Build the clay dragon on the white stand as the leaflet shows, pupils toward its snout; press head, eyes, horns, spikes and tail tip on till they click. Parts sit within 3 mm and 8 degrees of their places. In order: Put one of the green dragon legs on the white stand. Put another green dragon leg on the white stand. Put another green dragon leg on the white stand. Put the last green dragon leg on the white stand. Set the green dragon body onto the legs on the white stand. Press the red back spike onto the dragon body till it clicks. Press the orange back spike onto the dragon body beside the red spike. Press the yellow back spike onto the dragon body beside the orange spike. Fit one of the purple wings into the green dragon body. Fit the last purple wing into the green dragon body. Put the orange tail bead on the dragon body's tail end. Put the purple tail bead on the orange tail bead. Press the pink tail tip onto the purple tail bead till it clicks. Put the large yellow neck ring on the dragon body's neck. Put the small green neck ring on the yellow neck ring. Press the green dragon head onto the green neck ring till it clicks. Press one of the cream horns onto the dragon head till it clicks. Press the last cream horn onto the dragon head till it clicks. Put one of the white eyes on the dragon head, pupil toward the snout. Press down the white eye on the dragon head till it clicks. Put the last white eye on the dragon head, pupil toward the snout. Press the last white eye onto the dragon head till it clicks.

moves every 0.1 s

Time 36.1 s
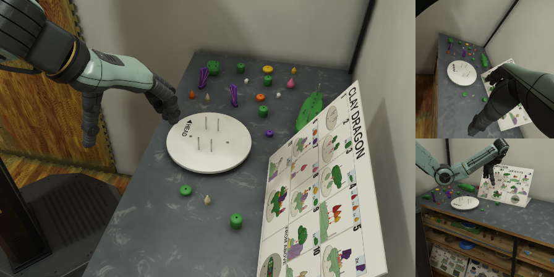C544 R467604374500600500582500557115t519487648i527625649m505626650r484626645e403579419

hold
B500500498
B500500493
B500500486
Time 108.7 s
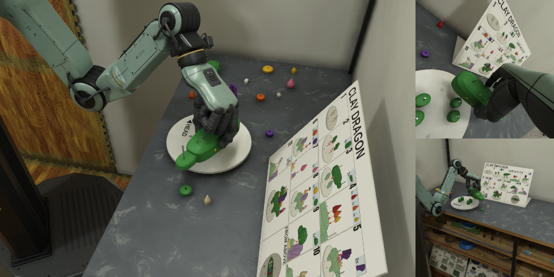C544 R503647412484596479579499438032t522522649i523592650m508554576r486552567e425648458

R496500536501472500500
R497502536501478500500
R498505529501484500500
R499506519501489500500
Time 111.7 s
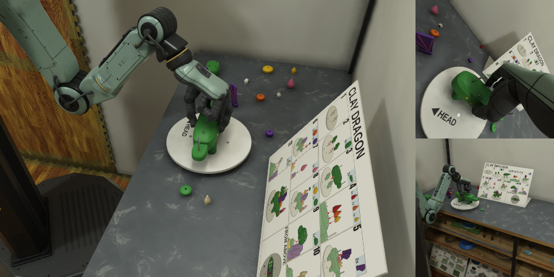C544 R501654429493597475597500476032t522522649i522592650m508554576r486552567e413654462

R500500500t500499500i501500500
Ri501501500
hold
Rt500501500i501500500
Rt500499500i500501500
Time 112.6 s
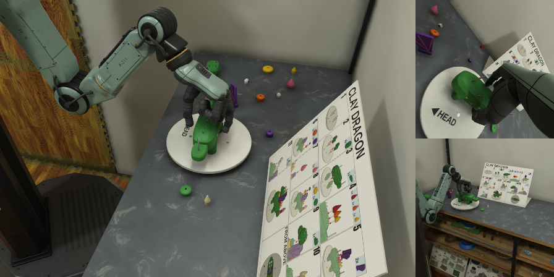C544 R501654429493597475597500475049t521510649i521603650m508554582r486550573e413654462

Rt499501500m500500506r500499506
Ri499497500m500499505r500499505
Rm500499504r500499503
Rt500501500
hold
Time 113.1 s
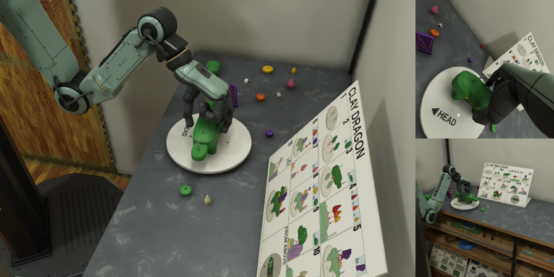C544 R501654429493597475597500475046t520512649i520600650m508552589r487548579e413654462

hold
R499494500
R499485500
R500480500
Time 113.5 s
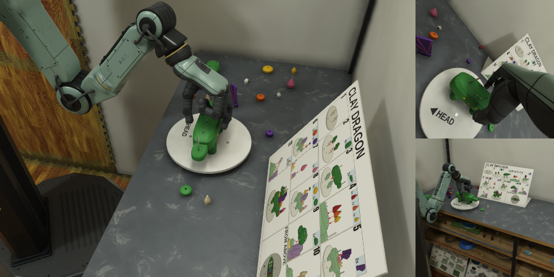C544 R501650429494597475597500475045t520512649i520600650m508552589r487548579e414654462

R501481500
R501487500
hold
hold
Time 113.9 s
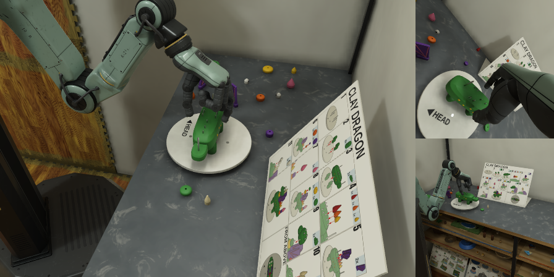C544 R501645429493597475597500476045t520512649i520600650m508552589r487548579e418652461

R506490496500502500500
R514481493501504500500t500504500i500497500
R529480494501506500500t500507500i500493500
R541486498501508500500t500510500i500491500
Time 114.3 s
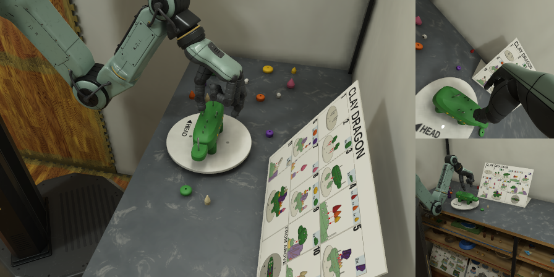C544 R510639426492597477595501468038t520517649i520595650m508552589r487548579e428647459

R547496504501512499500t500511500i500490500
R548507509502514498500t500510500i500489500
R548514512502512498500t500509500i500494500
R547517513501510498500t500503500i501494500
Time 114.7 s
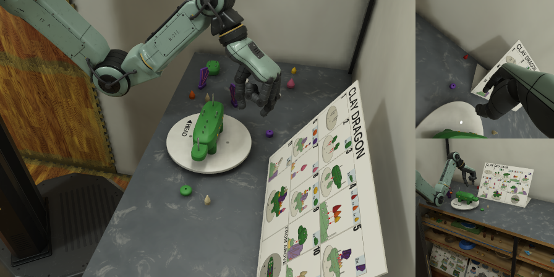C544 R532642430488598482587502451020t520529649i520585650m508552589r487548579e442638461

R547518513501510498500t500503500i500496500
R546517513501509498500t500505499i501492499m500500499
R543516513501508497500t500501500i500499500m499500500
R540515512501508497500t499500500
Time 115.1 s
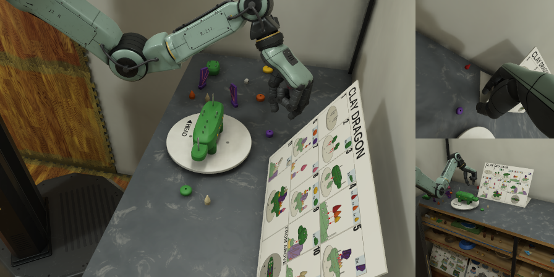C544 R551650435487598486579502439015t520532649i521580650m508552589r487548579e453628464

R536514510501507497500t500499500m500500501
R531512508500507497500
R529511507500507497500
R528510505502507497500
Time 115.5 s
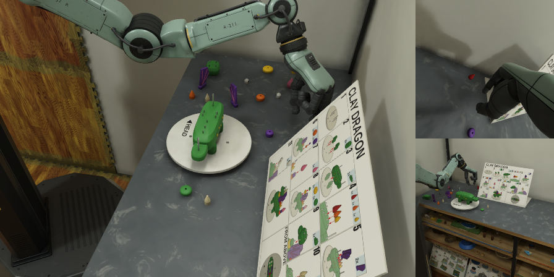C544 R566655438487599488572501431016t520531649i521581650m508552590r487548579e463616467

R527510501505508494500
R528510498507509491500
R527510495508509489500
R526509488512511484500
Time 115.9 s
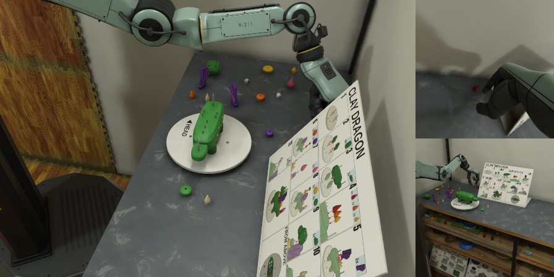C544 R578659437499600500562501421016t520531649i521581650m508552590r487548579e470603465

R525509481516512478500
R518506480515511478500
R510504484511508483500
R505503491505504490500
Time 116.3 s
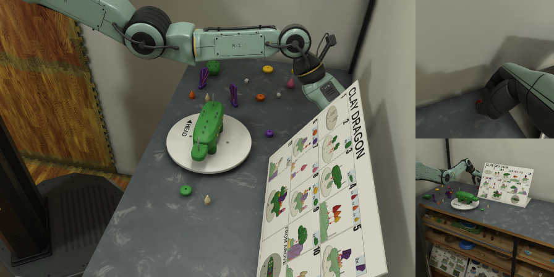C544 R586661430527595517550501413016t520531649i521581650m508552590r487548579e467608458

hold
hold
hold
R500506499501501499500
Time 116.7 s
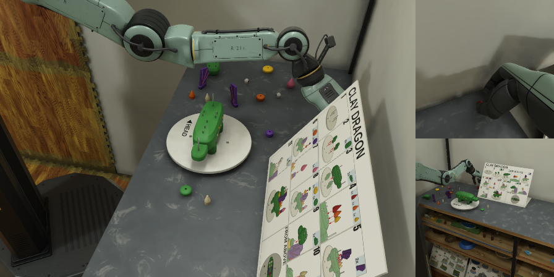C544 R587661430529594517550500413016t520531649i521581650m508552590r487548579e466609458

R500513500
R500516500
R500515500
R500513500
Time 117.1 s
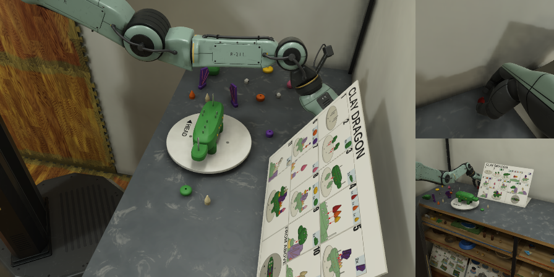C544 R586668430530594517549501413016t520531649i521581650m508552590r487548579e466609458

R500510500
R500506500
R500504500
R500503500
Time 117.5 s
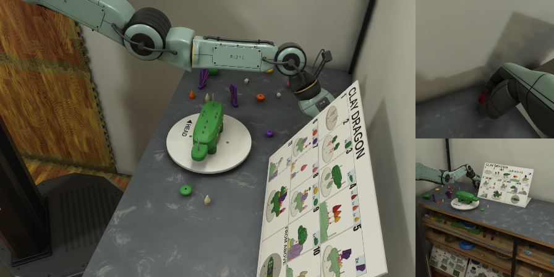C544 R587671430530594517549501413016t520531649i521581650m508552590r487548579e466609458

hold
hold
R499499501t500502500i500497500
R499499501t500505500i501494500
Ri501493500
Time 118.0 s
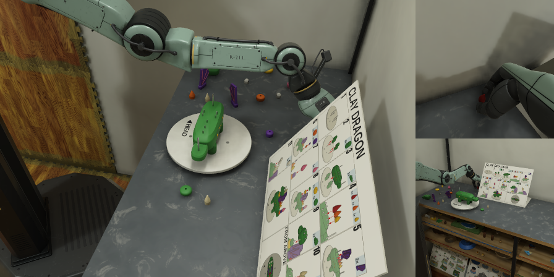C544 R586671430530594517549500413013t520533649i521578651m508552590r487548579e466609458

Rt500504500i501493500
Rt499504500i500494500
Ri500494500
Rt500501500i500497499
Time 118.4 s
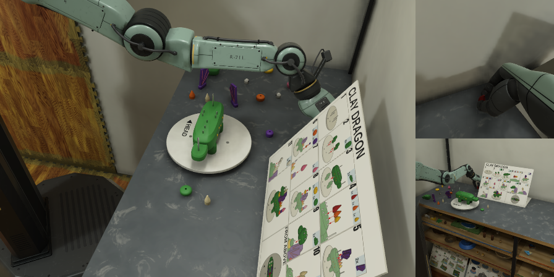C544 R586671430530594517549500413005t519538649i521571651m508552590r487548579e466609458

R500499500t501504499i501494498m500500499
R500497500t501509497i501490496m500500496r500500497
R499493501t501513496i502487496r500500496
R495487506500498500500i502488496m500500496
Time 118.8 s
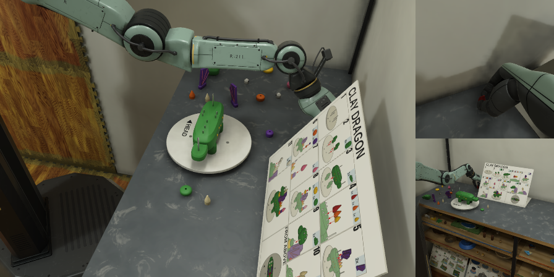C544 R586669430530594517549500413003t520538648i522569650m508552587r487548577e466610458

R490482512500497500500i502488496m500500496r500500497
R484484518500495500500t501512497m500500496r500500497
R479487523500493500500m500500496r500500497
R476489524500493500500m500500496r500501497
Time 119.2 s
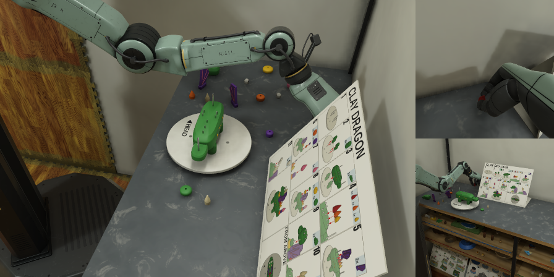C544 R580662438529594519555500417003t520539648i522569650m508553582r487548573e458621461

R472488520500493500500
R468487516500492501500m500500497r500501497
R465485509501491501500
R460484499501491501500m500501497r500501498
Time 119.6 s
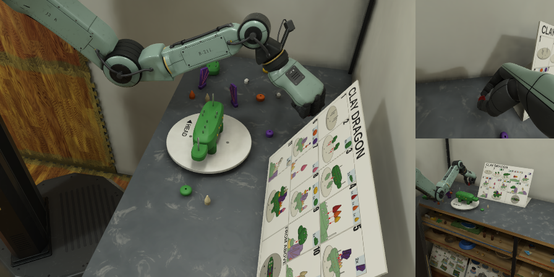C544 R566656445527594522564499423003t520539648i522569650m508553578r486550569e447633463

R457485488500491501500
R457487480500492501500r500502499
R458487474501493501500
R459488471501493501500
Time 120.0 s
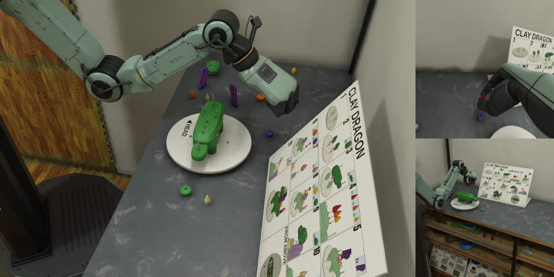C544 R547649438525594525573499431004t520539648i522569650m508554576r486552568e436642458

R458488470501493501500
R458488471501493501500
R457488474500493501500
R454491479500493501500
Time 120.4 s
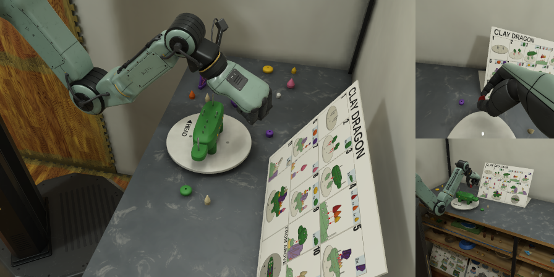C544 R528644426522594527579499439004t520539648i522569650m508554576r486552568e427646451

R451494486500494501500
R451498496
R455501504
R465503507
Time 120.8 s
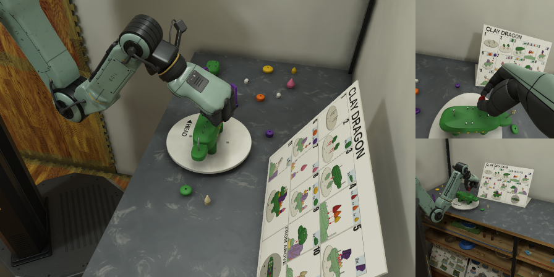C544 R507642424521594528582498443004t520539648i522569650m508554576r486552568e415652451

R478504507
R491503504
hold
hold
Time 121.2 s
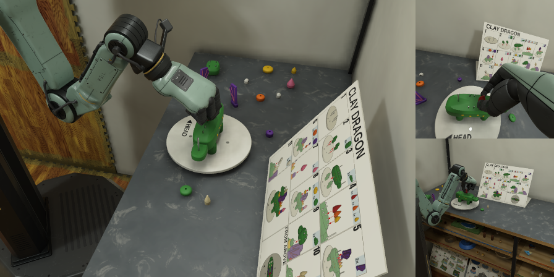C544 R501643426520594528582499443004t520539648i522569650m508554576r486552568e410654453

hold
R500500499500499501500
R500500498
R501500498500500501500
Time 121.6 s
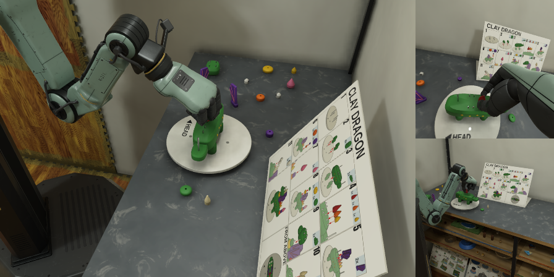C544 R501643426519594528583500444004t520539648i522569650m508554576r486552568e411653452

R500501500
R500503501
R500505500
R500505500
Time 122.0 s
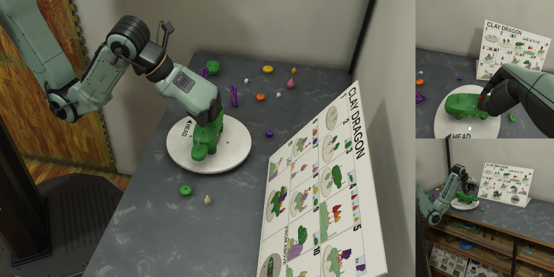C544 R501645426519594528583501444004t520539648i522569650m508554576r486552568e411653453

R500504500
hold
hold
hold
R500502500t502517495i503485495
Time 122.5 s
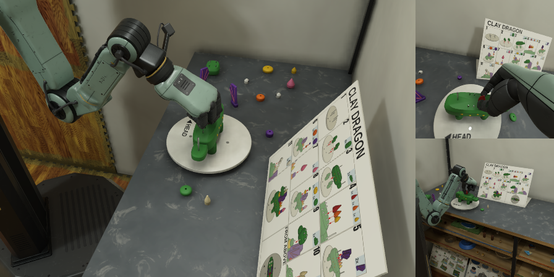C544 R501646426519594528583501444004t520539648i522569650m508554576r486552568e410654453

R500504500i503484494
R499506500t502517494
R500508500
R500509500
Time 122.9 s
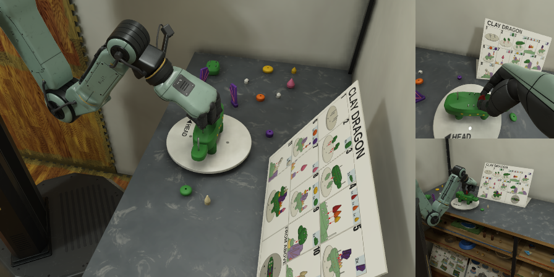C544 R501646426519594528583500444003t521539648i522569650m508554576r486552568e409654453

R500510500
R500510500
Rt500517495i502483493
R500507500
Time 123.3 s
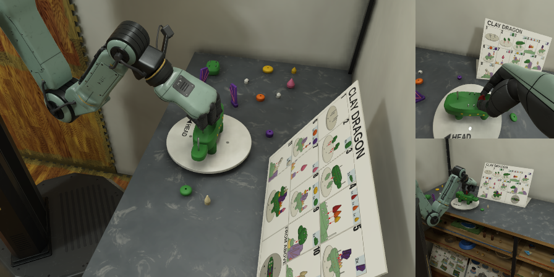C544 R501647426520594528583499444003t521539648i522569650m508554576r486552568e409654454

R500504500
R500502500
R500500500
hold
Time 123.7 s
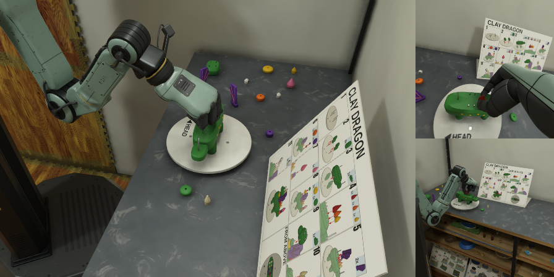C544 R501646426519594529583500444003t520539648i522568650m508554576r486552568e410654453

R499500499
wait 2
Rt501513497i502487496
Rt500504499i500496499
Rt500499500i500500499
R500500499i500500499
Rt500499500i500501500
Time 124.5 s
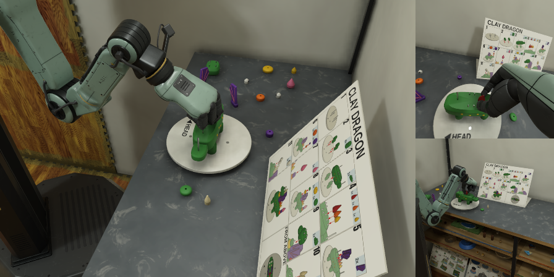C544 R501646426519594528583501444006t520537648i521570650m508554576r486552568e410654453

hold
Rt500497500i500503500
Rt499493500i498510500m500499503r500499503
Rt499493500m500500505r500499506
Rt500497500i499506500m500497507r500499506
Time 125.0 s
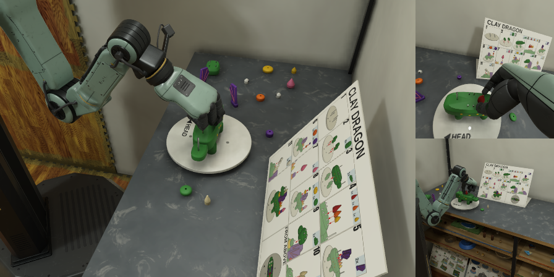C544 R501646425519594528583501444016t520531648i520579650m508553579r487551571e410654453

Ri500502500m500499508r500499506
Rt500501500m500501505r500498505
Rt500501500m500502504r500498504
Rm500500503r500499503
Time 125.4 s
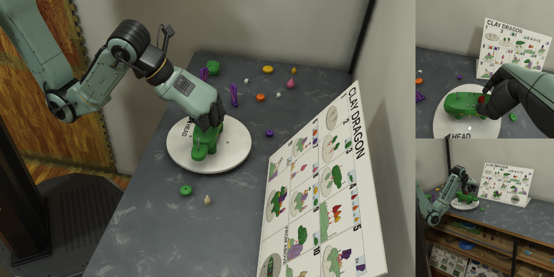C544 R501646426519594528583501444017t520531648i520581650m508553586r487549578e410654453

Rm499500503
hold
R500498501m500500501
R500487501
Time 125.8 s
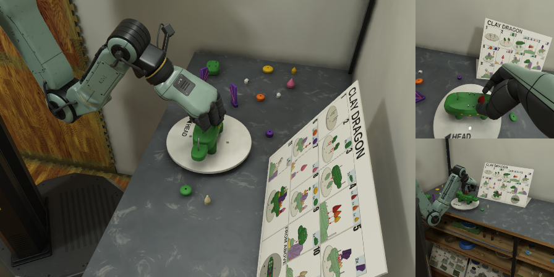C544 R501645426519594528583501444017t520531648i520581650m508552589r487548580e410654453

R499476503
R496471516
R494472531
R491483543
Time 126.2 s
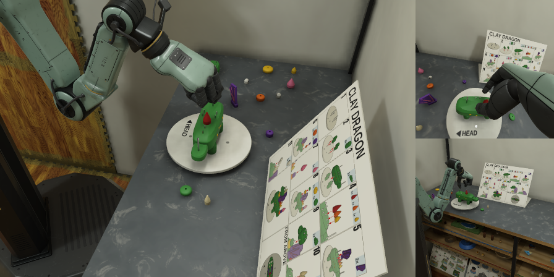C544 R499633435519594528583500444017t520531648i520581650m508552589r487548580e416651453

R489495550
R489504552501501500500
R489509551
R489513550
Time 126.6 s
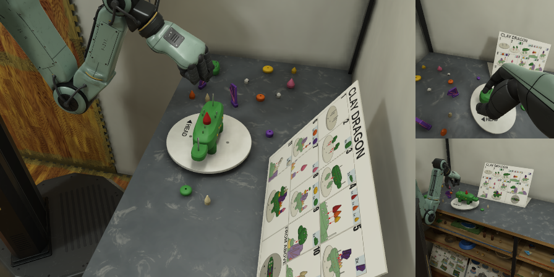C544 R495636458520594528582500442017t520531648i520581650m508552589r487548580e411655463

R489516549500500501500
R489521546
R490528542
R492536533
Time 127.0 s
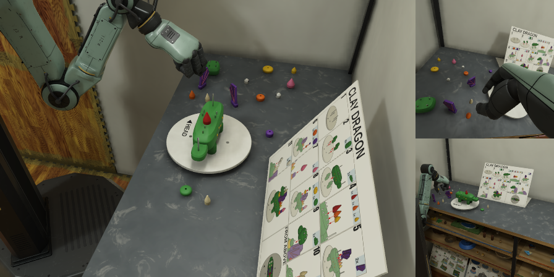C544 R490646477519594527582500442017t520531648i520581650m508552589r487548580e399658472

R494540524
R497536514
R499528505
R500515501
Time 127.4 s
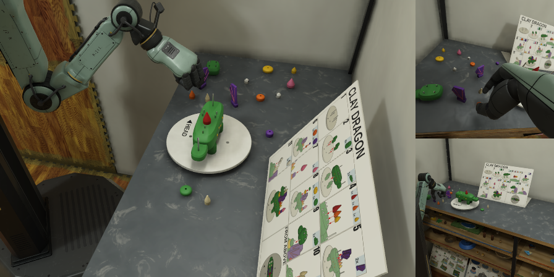C544 R489661483519594528582501442017t520531648i520581650m508552589r487548580e385660472

hold
hold
hold
hold
R500506499
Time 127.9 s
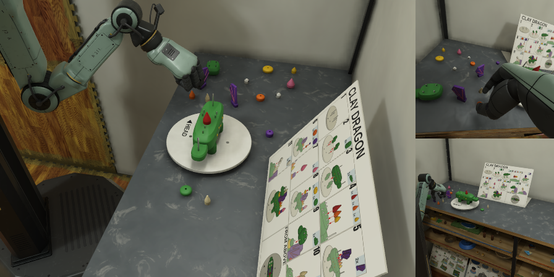C544 R489661483519594528582501442017t520531648i520581650m508552589r487548580e384660472

R500513499500501499500
R500516500
R500516501
R500514500
